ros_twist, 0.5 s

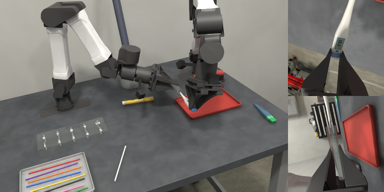R 301 74 106, 39 88 -27, -3 -28 -96, 12. L 455 63 111, 22 -28 -94, 6 96 -27, 18. Camera 1161 -301 599, -84 25 -49, 34 94 -9

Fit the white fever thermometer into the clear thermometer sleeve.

right_twist: {linear: {x: 0.000, y: 0.000, z: 0.000}, angular: {x: 0.00, y: 0.00, z: 0.00}}
right_gripper: {position: 0.002}
left_twist: {linear: {x: -0.057, y: 0.005, z: 0.001}, angular: {x: 0.00, y: 0.00, z: 0.00}}
left_gripper: {position: 0.008}
